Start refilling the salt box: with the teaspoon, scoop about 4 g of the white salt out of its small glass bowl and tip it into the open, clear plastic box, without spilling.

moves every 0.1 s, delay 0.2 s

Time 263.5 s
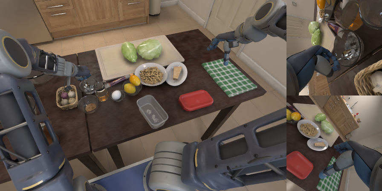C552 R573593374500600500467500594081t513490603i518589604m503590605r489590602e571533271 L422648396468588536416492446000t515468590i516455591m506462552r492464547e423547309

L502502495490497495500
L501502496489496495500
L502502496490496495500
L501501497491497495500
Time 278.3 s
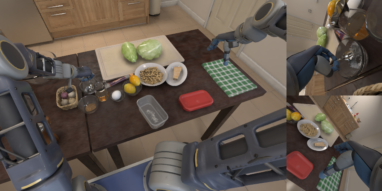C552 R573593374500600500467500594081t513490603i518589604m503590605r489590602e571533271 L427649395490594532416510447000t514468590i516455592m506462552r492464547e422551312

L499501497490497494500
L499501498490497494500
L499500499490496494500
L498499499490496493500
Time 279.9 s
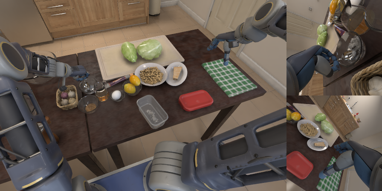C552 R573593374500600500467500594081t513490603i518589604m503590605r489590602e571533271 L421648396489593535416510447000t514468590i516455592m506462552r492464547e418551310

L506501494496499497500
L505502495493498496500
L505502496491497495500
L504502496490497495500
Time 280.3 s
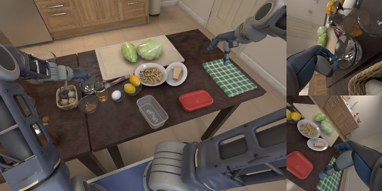C552 R573593374500600500467500594081t513490603i518589604m503590605r489590602e571533271 L423649393490593535416511447000t514468590i516455592m506462552r492464547e419550310

L502502497490497495500
L500500498491497495500
L500499498491497495500
L499498499491496494500
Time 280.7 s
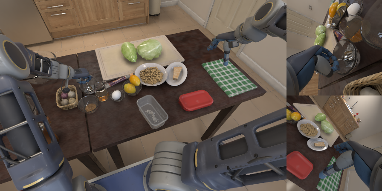C552 R573593374500600500467500594081t513490603i518589604m503590605r489590602e571533271 L425650392495598521419509442000t514468590i516455592m506462552r492464547e423551313

L499498499489496492500
L498499499488496492500
L499499499492497495500t502496498
hold
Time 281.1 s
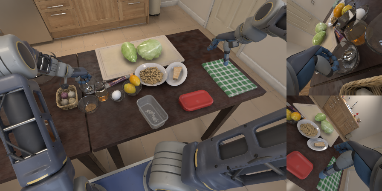C552 R573593374500600500467500594081t513490603i518589604m503590605r489590602e571533271 L425650391505600506423507436000t514468590i516455592m506462552r492464547e425555317

hold
hold
hold
L499497505503501502500
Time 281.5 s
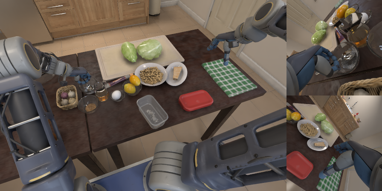C552 R573593374500600500467500594081t513490603i518589604m503590605r489590602e571533271 L425650391507600501425506435000t515468590i516455592m506462552r492464547e425555317

L498495511507503505500
L499494512512504507500
L501495509515505509500
L502496505516505510500e491492489
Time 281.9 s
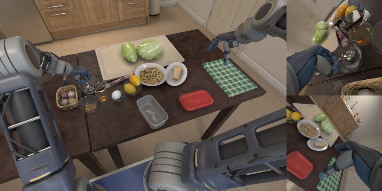C552 R573593374500600500467500594081t513490603i518589604m503590605r489590602e571533271 L424649394503600508422507437000t515468590i516455592m506462552r492464547e425555317

L502498503516505510500
L502500499514505508500
L504501496510504506500
L503502494503501501500
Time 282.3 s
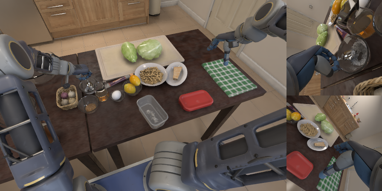C552 R573593374500600500467500594081t513490603i518589604m503590605r489590602e571533271 L424648397491595531417510445000t515468590i516455591m506462552r492464547e421552312

L501502494496499497500
L501502494493498496500
L501502493493498496500
L501502493492497496500
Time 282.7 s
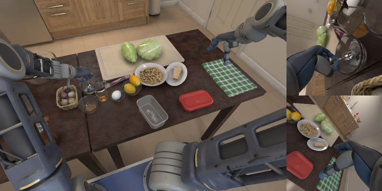C552 R573593374500600500467500594081t513490603i518589604m503590605r489590602e571533271 L425649396491594532416510446000t515468590i516455591m506462552r492464547e421551312

L500503494491496495500
L500502496491497495500
L499500498491497495500
L500499498491497494500
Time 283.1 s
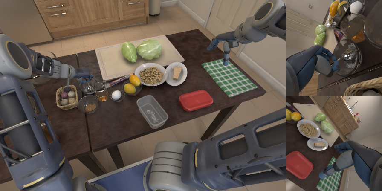C552 R573593374500600500467500594081t513490603i518589604m503590605r489590602e571533271 L426651393496598520420509441000t515468590i516455591m506462552r492464547e423552314

L499499499490497493500
L498499499488496492500
L498499499487495491500
L499498499488495491500
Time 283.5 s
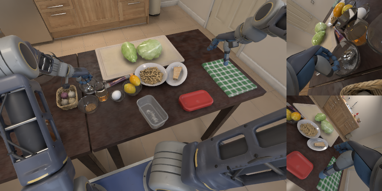C552 R573593374500600500467500594081t513490603i518589604m503590605r489590602e571533271 L425651392504600506423507437000t515468590i516455591m506462552r492464547e425556318

L500497499490496492500
L499495498491497493500
L498494498491497493500
L497492499491496493500
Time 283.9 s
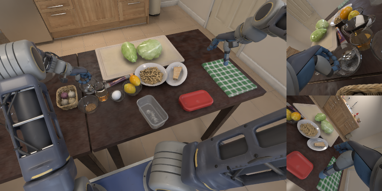C552 R573593374500600500467500594081t513490603i518589604m503590605r489590602e571533271 L425651391517598489428505431000t515468590i516455591m506462552r492464547e425560321

L495490501491496492500
L494488503490496491500
L493486504490496491500
L494485504491496491500
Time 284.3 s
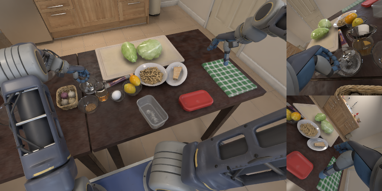C552 R573593374500600500467500594081t513490603i518589604m503590605r489590602e571533271 L424647391529593477432503426000t515468590i516455591m506462552r492464547e423565323

L496485503492497492500
L498487501494498494500
L499489500496498496500
L499493499
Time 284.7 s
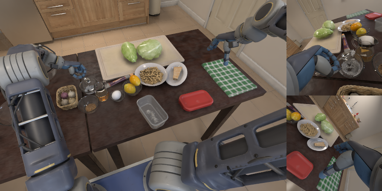C552 R573593374500600500467500594081t513490603i518589604m503590605r489590602e571533271 L422641393541585467436500423000t515468590i516455591m506462552r492464547e420571325

hold
L500499499500500500500
hold
hold
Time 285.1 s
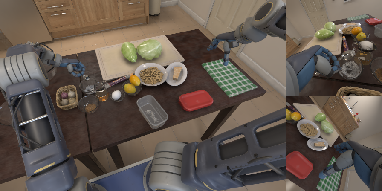C552 R573593374500600500467500594081t513490603i518589604m503590605r489590602e571533271 L422639393544583465438500422000t515468590i516455591m506462552r492464547e420571325

L501497499498500500500
L502495498496501500500
L504494497493502500500
L506492497491502500500
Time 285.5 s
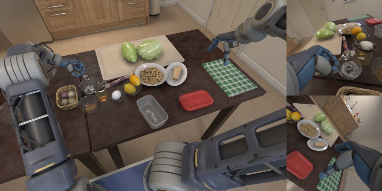C552 R573593374500600500467500594081t513490603i518589604m503590605r489590602e571533271 L422638393544582463438498422000t515468590i516455591m506462552r492464547e421571326

L511489495490505501500
L517486492489508501500
L524485490490511502500
L529484487492513502500e516493503
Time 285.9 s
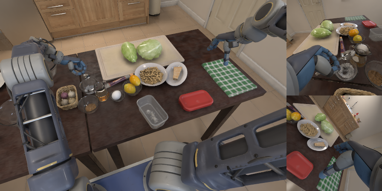C552 R573593374500600500467500594081t513490603i518589604m503590605r489590602e571533271 L426634391540577450433487427000t515468590i516455591m506462552r492464547e424573328

L535486483495512501500
L539491480497508501500
L542495478499504501500
L541498476
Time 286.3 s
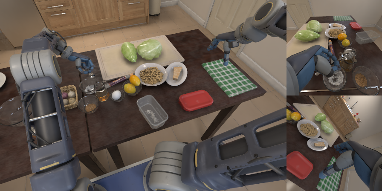C552 R573593374500600500467500594081t513490603i518589604m503590605r489590602e571533271 L439629384529572436422479441000t515468590i516455591m506462552r492464547e433566327

L540499475501500501500
L541499475
L541499476
L541499476501501501500
